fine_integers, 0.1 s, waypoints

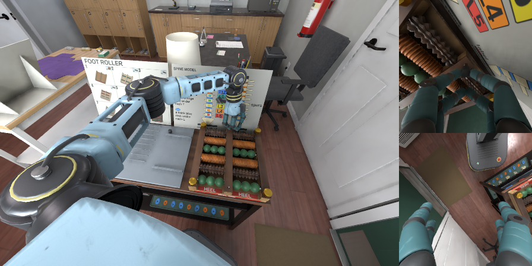R 316 -302 263, 0 0 -100, 16 99 0, 112, tips 19 -66 131, 19 66 131, -19 66 131, -19 -66 131. L 574 153 88, -5 -22 -97, 98 -22 0, 13, tips 19 14 131, 19 -14 131, -19 -6 128, -19 7 128. Base. Head 33 49. Camera 119 42 548, 55 36 -75, 55 -84 0
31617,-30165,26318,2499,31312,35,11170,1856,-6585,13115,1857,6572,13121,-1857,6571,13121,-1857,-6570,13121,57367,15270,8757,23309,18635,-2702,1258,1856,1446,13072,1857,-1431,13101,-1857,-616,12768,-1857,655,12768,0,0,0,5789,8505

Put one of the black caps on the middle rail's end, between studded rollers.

31580,-30135,26336,2373,31328,2,11170,1856,-6583,13116,1857,6567,13123,-1857,6567,13123,-1857,-6567,13123,57391,15373,8352,23273,18717,-2585,0,1856,679,12792,1857,-40,12574,-1857,-252,12577,-1857,252,12574,-15,90,-5,5749,8506
